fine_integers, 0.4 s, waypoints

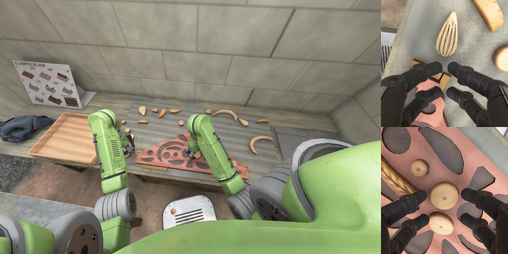R 361 -107 84, 0 0 -100, -34 94 0, 42, tips 18 -29 146, 18 29 147, -18 29 147, -18 -29 147. L 456 248 85, 0 0 -100, 100 9 0, 6, tips 18 11 147, 18 -11 147, -18 -11 147, -18 11 147. Base. Camera 102 -15 725, 55 -12 -83, -21 -98 0
36063,-10652,8416,-5497,30926,5,4185,1830,-2924,14626,1842,2861,14678,-1842,2881,14681,-1842,-2904,14682,45599,24755,8512,21162,23198,8,576,1841,1094,14686,1842,-1082,14653,-1842,-1074,14664,-1842,1074,14652,0,0,0

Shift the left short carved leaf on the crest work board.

36084,-10614,8408,-5282,30965,2,4128,1831,-2937,14625,1842,2828,14601,-1842,2899,14604,-1842,-2878,14606,47349,28473,8489,21164,23197,14,2168,1841,1894,14686,1842,-1882,14654,-1842,-1874,14664,-1842,1874,14652,7,-19,4
